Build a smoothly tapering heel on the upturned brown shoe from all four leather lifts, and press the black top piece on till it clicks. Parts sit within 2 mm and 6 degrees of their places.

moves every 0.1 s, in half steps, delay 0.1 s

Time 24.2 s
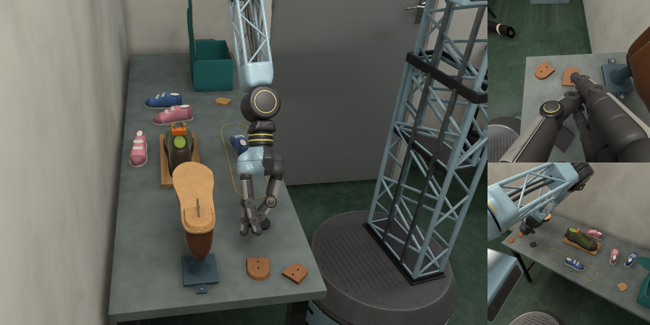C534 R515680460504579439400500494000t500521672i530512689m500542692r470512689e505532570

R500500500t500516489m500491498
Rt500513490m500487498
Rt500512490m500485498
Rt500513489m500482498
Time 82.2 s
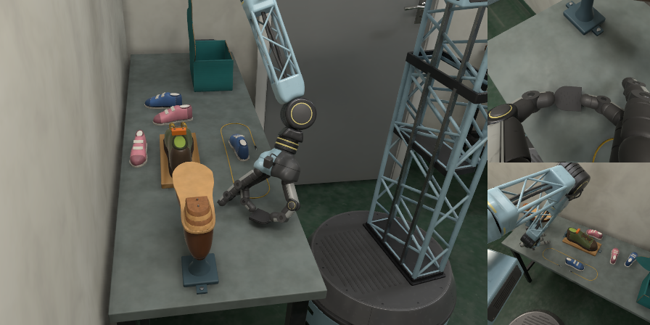C534 R516693482469581450415499553042t500465658i530602674m500530660r470617663e506540567

R500488500r500492505
Ri500498500r500492505
Ri500498501r500492505
Ri500497501r500492505
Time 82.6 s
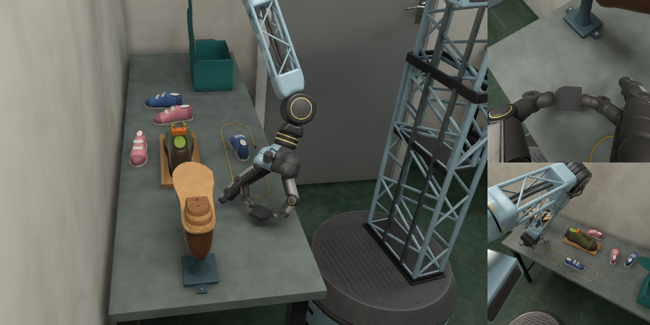C534 R516691482469581450415500552042t500465658i530598675m500530660r470608669e505537569

R500498498i500497501r500492505
R500486498500502500500r500491504
R500468498502504500500
R499438496504512503500r500495502
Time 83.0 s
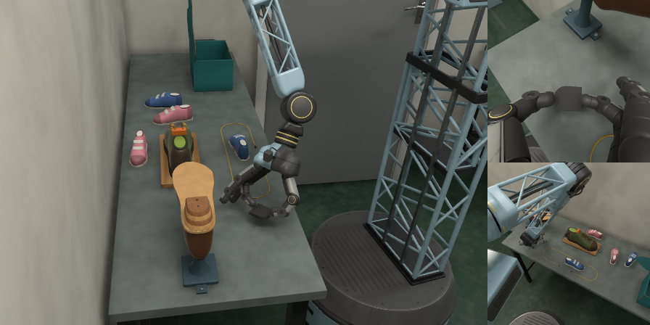C534 R516689482469581450415500553042t500465658i530594676m500530660r470598675e505536568

R496410489504520503500
R490388478502530502500
R481378468500538502500
R470380452494542497500
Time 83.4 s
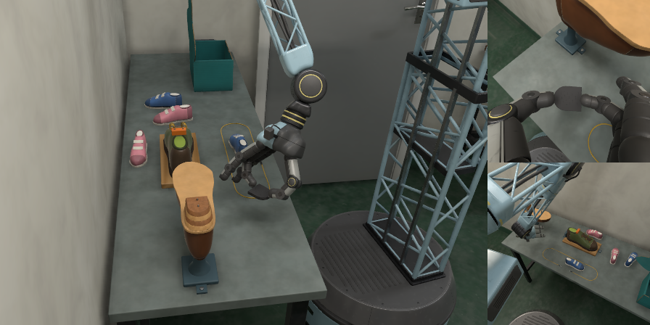C534 R515670479460581457426498567042t500465658i530594676m500530660r470595676e505521563

R460388438489544494500
R450402424487544492500e511442471
R442418413491544492500e515450450
R436438400501542496500e520464416
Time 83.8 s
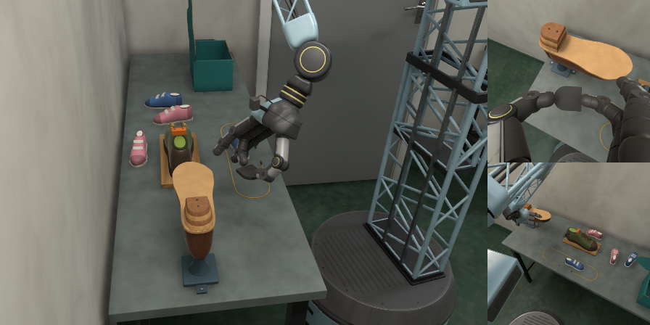C534 R505647466451580466450507587042t500465658i530594676m500530660r470595676e506504557

R433458393508542499500e527480389
R440480400511534504500e530502385
R453498419511524506500e529516400
R468510450507514505500
